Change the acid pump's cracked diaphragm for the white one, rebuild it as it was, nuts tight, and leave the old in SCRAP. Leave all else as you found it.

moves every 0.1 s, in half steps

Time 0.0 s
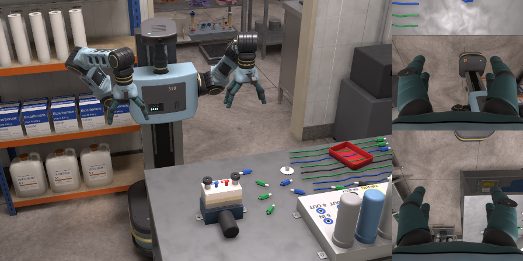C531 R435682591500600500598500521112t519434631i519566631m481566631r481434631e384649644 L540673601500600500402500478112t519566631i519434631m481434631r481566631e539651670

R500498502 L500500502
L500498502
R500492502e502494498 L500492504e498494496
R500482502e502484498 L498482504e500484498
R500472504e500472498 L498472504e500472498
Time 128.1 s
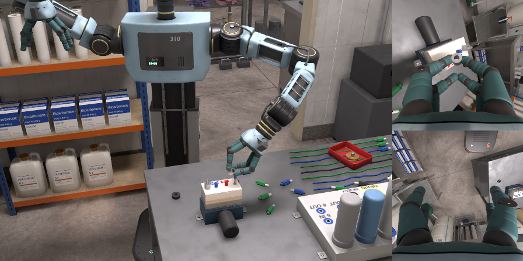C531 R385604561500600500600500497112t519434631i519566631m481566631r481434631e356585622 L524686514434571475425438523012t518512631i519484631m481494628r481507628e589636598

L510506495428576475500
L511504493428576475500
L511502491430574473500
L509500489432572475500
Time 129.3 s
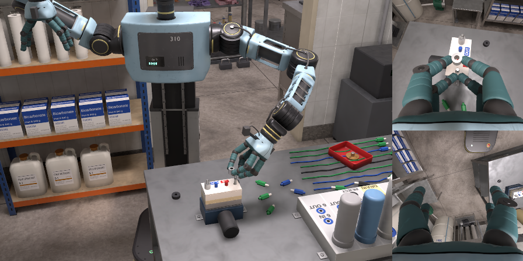C531 R385604561500600500600500497112t519434631i519566631m481566631r481434631e355585622 L527687511434571475465500594012t518513631i519484631m481493629r481508629e587638597

L511504509498500500500
L517508511
L517512511
L513514509
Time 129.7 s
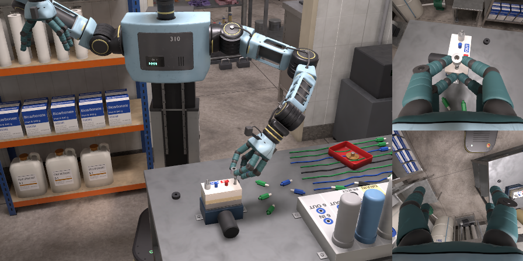C531 R385604561500600500600500497112t519434631i519566631m481566631r481434631e355585622 L529689512434571475465500594013t518513631i519484631m481493629r481509629e588638599

L508514507
L504514504
L500514502
L500512502
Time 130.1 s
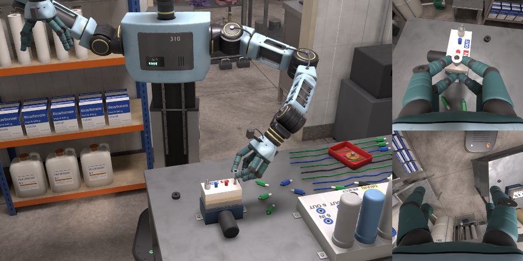C531 R385604561500600500600500497112t519434631i519566631m481566631r481434631e356585622 L530691513434571475465500594013t518513631i519484631m481493629r481509629e588639599

hold
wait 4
L498498502
hold
L498498502
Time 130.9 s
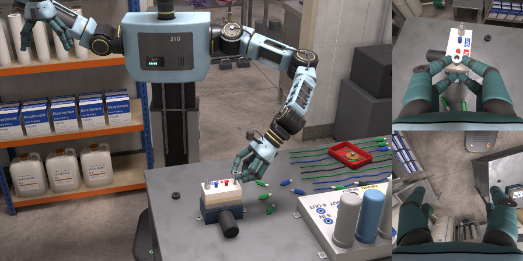C531 R385604561500600500600500497112t519434631i519566631m481566631r481434631e356585622 L530692513434571475465500594013t518513631i519484631m481493629r481509629e588639599

L498498502
hold
hold
L500508502
